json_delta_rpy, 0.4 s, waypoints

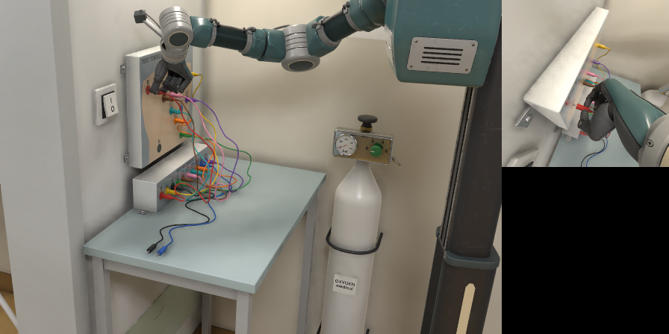R 625 -297 298, 43 3 -90, -21 -97 -13, 0, tips 18 35 106, 19 55 108, 7 45 62, -10 43 56, -22 42 51. Base. Camera 223 1074 656, 11 -93 -36, -99 -13 4

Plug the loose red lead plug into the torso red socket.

{"arm": {"position": {"x": 0.5, "y": -0.7, "z": -0.9}, "rotation": {"roll": 0.0, "pitch": 0.1, "yaw": -0.1}, "thumb": {"thumb_x": 2.9, "thumb_y": 14.9, "thumb_z": -7.9}, "index": {"index_x": 3.0, "index_y": -14.0, "index_z": -10.0}, "middle": {"middle_x": 0.0, "middle_y": -0.2, "middle_z": 0.4}, "ring": {"ring_x": -0.1, "ring_y": 0.3, "ring_z": -0.1}, "little": {"little_x": 0.4, "little_y": 0.0, "little_z": -0.1}}, "base": {"forward": 0.1, "left": 0.0, "turn_left": 0.0}}
